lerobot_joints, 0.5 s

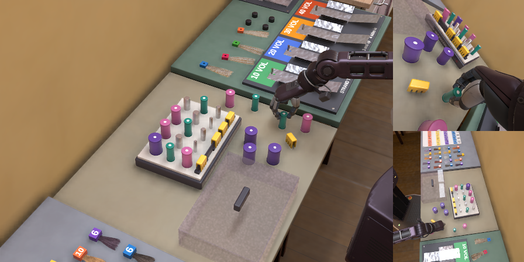R joints 98 66 -107 97 100 -43 -13, 524 -256 48, 0 0 -100, 77 64 0, 16, tips 13 25 105, 20 54 105, 5 53 106, -8 34 54, -18 33 48. Torso joints 549. Base. Camera -85 672 1049, 52 -49 -70, -69 -72 -1
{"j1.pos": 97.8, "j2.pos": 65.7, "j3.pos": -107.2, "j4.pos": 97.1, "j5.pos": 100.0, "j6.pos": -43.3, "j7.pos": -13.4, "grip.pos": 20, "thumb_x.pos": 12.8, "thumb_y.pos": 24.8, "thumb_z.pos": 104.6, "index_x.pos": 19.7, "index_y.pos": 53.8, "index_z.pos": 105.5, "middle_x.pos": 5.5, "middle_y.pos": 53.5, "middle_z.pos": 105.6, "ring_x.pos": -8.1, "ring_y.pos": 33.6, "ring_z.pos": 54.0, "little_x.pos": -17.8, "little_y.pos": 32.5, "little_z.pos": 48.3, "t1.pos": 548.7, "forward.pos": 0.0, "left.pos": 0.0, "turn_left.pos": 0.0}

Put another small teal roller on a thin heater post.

{"j1.pos": 102.1, "j2.pos": 57.4, "j3.pos": -105.3, "j4.pos": 92.4, "j5.pos": 104.3, "j6.pos": -48.3, "j7.pos": -13.3, "grip.pos": 2, "thumb_x.pos": 13.7, "thumb_y.pos": 34.3, "thumb_z.pos": 101.5, "index_x.pos": 19.7, "index_y.pos": 48.8, "index_z.pos": 103.5, "middle_x.pos": 5.4, "middle_y.pos": 47.3, "middle_z.pos": 103.4, "ring_x.pos": -8.0, "ring_y.pos": 33.5, "ring_z.pos": 50.6, "little_x.pos": -16.8, "little_y.pos": 32.5, "little_z.pos": 46.3, "t1.pos": 549.7, "forward.pos": 0.0, "left.pos": 0.0, "turn_left.pos": 0.0}
